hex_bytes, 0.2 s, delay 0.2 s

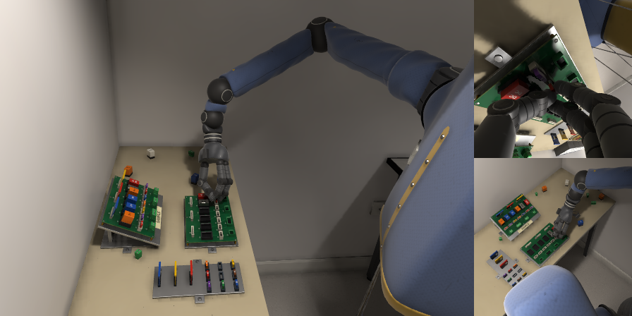R -26 693 1019, 9 81 -58, 82 -39 -41, 0, tips 0 -6 175, 15 10 177, -15 3 176. Base. Camera 748, 3 47 88, 100 -7 0

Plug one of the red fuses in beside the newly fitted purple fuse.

8057FA8067E07CC7F6FFF800800800800800800800800800800800800
